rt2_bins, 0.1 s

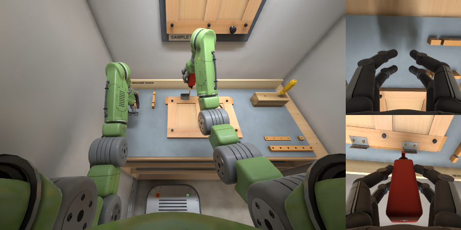R 682 -108 201, 30 2 -95, -12 99 -1, 35, tips 18 -25 146, 18 26 146, -18 26 146, -18 -25 146. L 535 219 102, 0 0 -100, 100 0 0, 22, tips 19 19 146, 18 -19 147, -18 -20 147, -18 20 146. Base. Head 0 56. Camera 107 1 688, 56 0 -83, 0 -100 0

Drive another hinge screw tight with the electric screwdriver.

0 128 111 129 128 128 126 214 128 128 128 128 128 128 128 128 128 128 128 128 128 128 128 128 128 128 209 128 128 128 128 128 128 128 128 128 128 128 128 128 128 128 128 128
